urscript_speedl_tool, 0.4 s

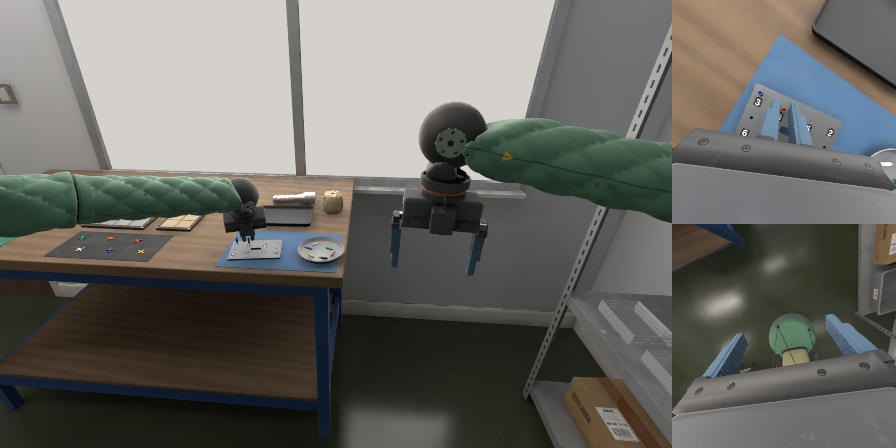R 159 321 464, 0 100 0, 98 0 -19, 110. L -265 517 882, -13 86 48, 96 0 27, 13. Camera 551, 0 47 88, 100 0 0

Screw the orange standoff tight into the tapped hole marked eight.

speedl(in_tool([0.000, -0.001, 0.000, 0.00, 0.00, 0.00]), a=5) # right
rq_move(0) # right
speedl(in_tool([0.001, 0.007, -0.001, 1.04, 0.00, -1.79]), a=5) # left
rq_move(224) # left
